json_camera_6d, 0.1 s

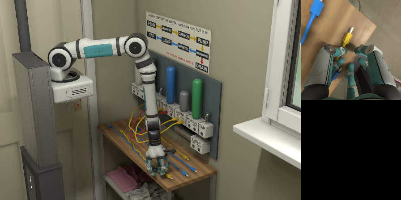R 41 366 2104, 11 98 17, -98 14 -14, 40, tips 0 -28 146, 27 -9 146, 17 23 147, -16 23 146, -26 -8 146. Base. Camera 1956, -1 -93 -38
{"arm": {"position": [0.041, 0.366, 2.104], "rotation": [0.165, 0.154, -0.974, -0.980, 0.138, -0.144], "gripper": 0.040, "thumb": [0.000, -0.028, 0.146], "index": [0.027, -0.009, 0.146], "middle": [0.017, 0.023, 0.147], "ring": [-0.016, 0.023, 0.146], "little": [-0.026, -0.008, 0.146]}, "base": [0.000, 0.000, 0.000]}

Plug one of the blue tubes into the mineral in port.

{"arm": {"position": [0.053, 0.364, 2.112], "rotation": [0.165, 0.154, -0.974, -0.980, 0.139, -0.144], "gripper": 0.041, "thumb": [0.000, -0.028, 0.146], "index": [0.027, -0.009, 0.146], "middle": [0.017, 0.023, 0.147], "ring": [-0.016, 0.023, 0.147], "little": [-0.027, -0.009, 0.147]}, "base": [0.000, 0.000, 0.000]}
